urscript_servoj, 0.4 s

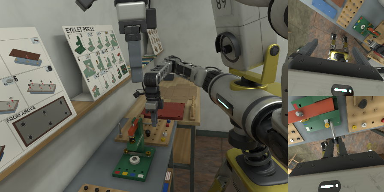R joints 108 64 -102 132 99 -88 84, 323 -224 1007, 0 0 -100, -31 -95 0, 16. L joints 161 18 -131 70 -27 108 -143, 376 147 1347, 0 0 -100, 0 -100 0, 110. Torso joints 426. Base. Camera 369 530 1429, -1 -94 -35, -100 4 -8
servoj([1.8815, 1.1169, -1.7716, 2.2965, 1.7300, -1.5398, 1.4745]) # right
rq_move(217) # right
servoj([2.8101, 0.3141, -2.2857, 1.2175, -0.4796, 1.8932, -2.5000]) # left
rq_move(0) # left
set_torso([0.426])
set_base([0.000, 0.000, 0.0000])

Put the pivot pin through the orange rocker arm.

servoj([1.8753, 1.1109, -1.7712, 2.2594, 1.7181, -1.5442, 1.4440]) # right
rq_move(255) # right
set_base([0.000, 0.000, -0.0003])
